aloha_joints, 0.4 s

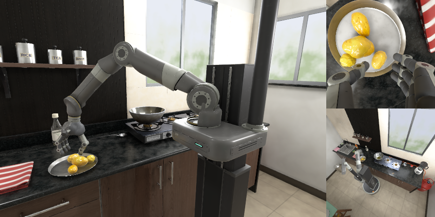R joints 54 58 4 75 -14 47 -28, 503 -541 904, 11 -8 -99, 81 -57 13, 62, tips 0 -44 176, 30 42 178, 0 42 178, -30 42 178. Torso joints 855. Base. Camera 585 495 1346, -54 -82 -21, -83 55 1
[0.937, 1.004, 0.064, 1.312, -0.236, 0.813, -0.483, 0.41, 0.000, -0.044, 0.176, 0.030, 0.042, 0.178, 0.000, 0.042, 0.178, -0.030, 0.042, 0.178, 0.855, 0.000, 0.000, 0.000]

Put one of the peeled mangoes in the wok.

[0.933, 1.081, 0.059, 1.265, -0.234, 0.795, -0.487, 0.38, 0.000, -0.041, 0.176, 0.030, 0.039, 0.178, 0.000, 0.039, 0.178, -0.030, 0.039, 0.178, 0.855, 0.000, 0.000, 0.000]
